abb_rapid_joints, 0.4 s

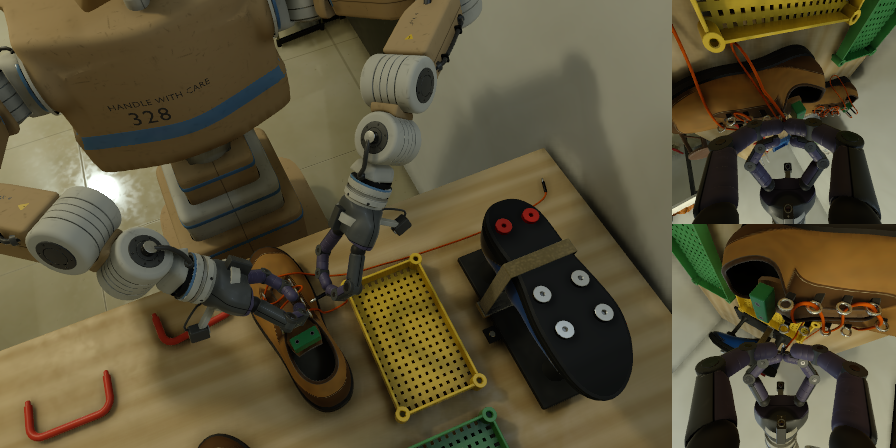R joints 115 10 -96 68 -45 20 -31, 560 47 140, 28 67 -69, -90 -8 -44, 13, tips 0 -15 130, 0 14 131. L joints 121 32 -104 91 -41 14 -23, 559 87 135, 40 -60 -69, 89 8 45, 0, tips 0 8 131, 0 -8 131. Torso joints 300. Base. Camera 802 30 794, -45 15 -88, 42 91 -5
T_ROB_R: MoveAbsJ [115.3,9.7,-96.0,68.2,-45.1,19.8,-30.7], vmax, fine, tool0;
T_ROB_R: g_MoveTo 12.7;
T_ROB_R: Set_thumb [0.0,-15.0,130.1];
T_ROB_R: Set_index [0.0,14.3,130.9];
T_ROB_L: MoveAbsJ [121.3,32.3,-104.1,91.1,-40.9,13.9,-23.2], vmax, fine, tool0;
T_ROB_L: g_MoveTo 0.0;
T_ROB_L: Set_thumb [0.0,8.3,130.6];
T_ROB_L: Set_index [0.0,-7.8,130.7];
Set_torso [299.8];
Set_base [0.0,0.0,0.0];

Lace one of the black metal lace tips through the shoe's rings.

T_ROB_R: MoveAbsJ [115.3,9.8,-96.0,68.3,-45.1,19.8,-30.7], vmax, fine, tool0;
T_ROB_R: g_MoveTo 12.8;
T_ROB_R: Set_thumb [0.0,-15.1,130.2];
T_ROB_R: Set_index [0.0,14.0,130.9];
T_ROB_L: MoveAbsJ [114.9,36.0,-102.6,89.6,-33.0,16.7,-28.2], vmax, fine, tool0;
T_ROB_L: Set_thumb [0.0,-4.5,121.3];
T_ROB_L: Set_index [0.0,11.2,116.8];
